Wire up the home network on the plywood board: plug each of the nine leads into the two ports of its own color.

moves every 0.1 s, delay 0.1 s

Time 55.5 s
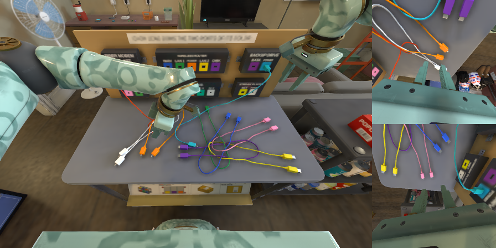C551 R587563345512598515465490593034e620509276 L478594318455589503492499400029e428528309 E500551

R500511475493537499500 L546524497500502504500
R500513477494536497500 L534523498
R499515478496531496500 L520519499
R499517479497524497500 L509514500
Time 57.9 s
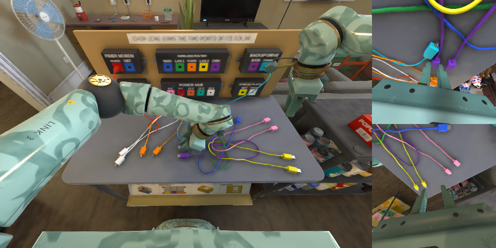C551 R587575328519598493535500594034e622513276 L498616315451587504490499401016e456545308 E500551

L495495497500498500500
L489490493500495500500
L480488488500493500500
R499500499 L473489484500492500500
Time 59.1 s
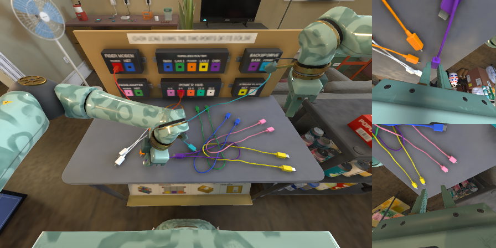C551 R587576328519598493535500594034e622513276 L464612297453587486526499403016e419546307 E500551

L486508492500496501500
L493506496500497501500
L497504498
hold
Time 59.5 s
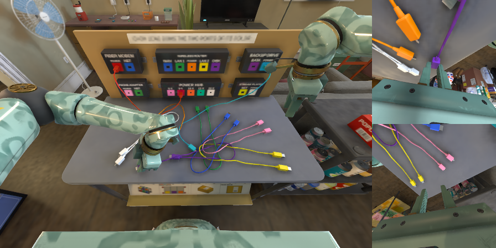C551 R587576328519598493535500594034e622513276 L460615294452586484530499405016e416548306 E500551

L500500499
L500499499
L500499499500500500518
hold
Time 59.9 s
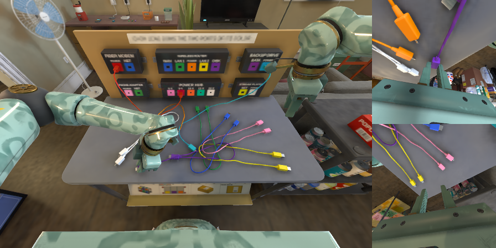C551 R587576328519598493535500594034e622513276 L460615294452586484530499405016e416548305 E500551

hold
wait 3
L500499500
L500492500
L500485500
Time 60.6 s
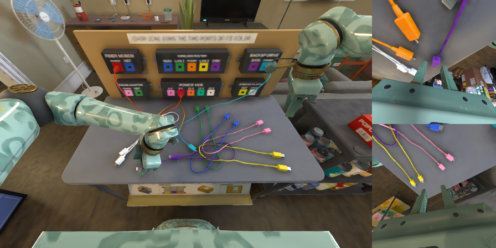C551 R587576328519598493535500594034e622513276 L460615294452586483530499405034e416548305 E500551

L500481499
L500480499
L500486499
hold
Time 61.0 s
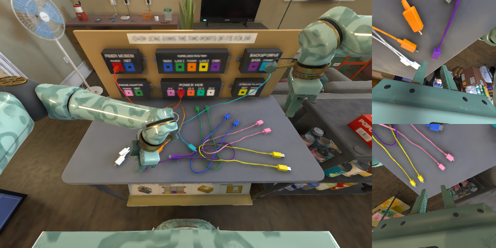C551 R587576328519598493535500594034e622513276 L460608294452586484530499405034e415543306 E500551

hold
hold
hold
R490501498500501500500 L496489502
R478504496 L489479506501499499500
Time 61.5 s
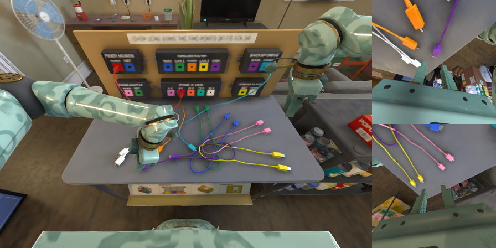C551 R587576328519598493535500594034e622513276 L460607294452586483530499405034e415542306 E500551

R465507495499503498500 L478472511503495497500
R457509493497506496500 L468471516505490495500
R450511492496507496500 L459471522507485493500
R447512492496508495500 L454473524507483492500
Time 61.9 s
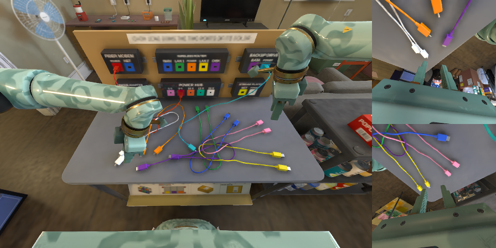C551 R571579326523597488541501591034e611514288 L449594300459590484540502409034e397531297 E500551

R447513491496509495500 L453474524507482492500e454491460
R447514491497509495500 L452477525506481492500
R447516492497509495500 L451478526505480492500
R447516492497509494500 L451480526505481493500
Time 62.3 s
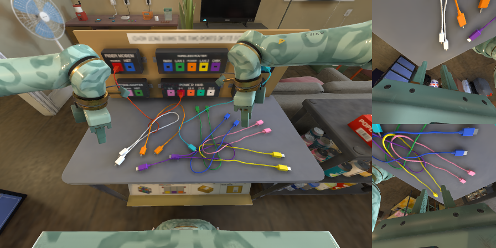C551 R551584323528594481552503586034e597516298 L431585310474595483562503421034e382529284 E500551

R448517492497508494500 L457483523503486495500
R448519492497508494500 L463485520502491496500
R450521492497508494500 L473490515501495499500
R452523492497507495500 L482494510
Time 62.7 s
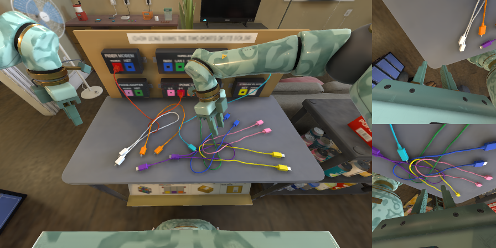C551 R527592320533590472562501578034e573523308 L412577321487598483578499437034e374527273 E500551

R461524494498505497500 L491496505
R472523496500503498500
R484518498
R493513499
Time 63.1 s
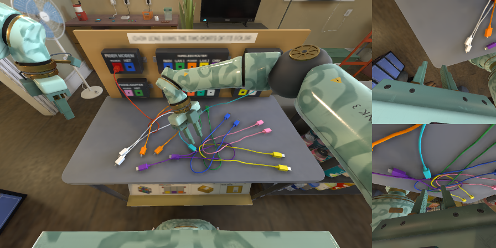C551 R509603317537586466569499573034e552534309 L407575324487598483579500438034e374526272 E500551

R498508500
R500503500
R501501500
hold
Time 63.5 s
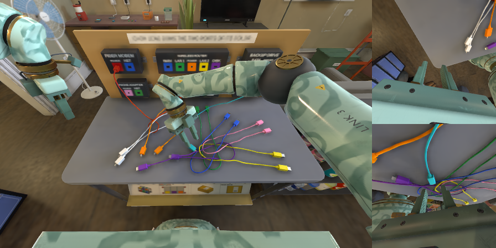C551 R508606317537587466569499573034e551535309 L407575324487598483579500438034e374526272 E500551

hold
hold
R500509497500499500500
R501518495500498500500
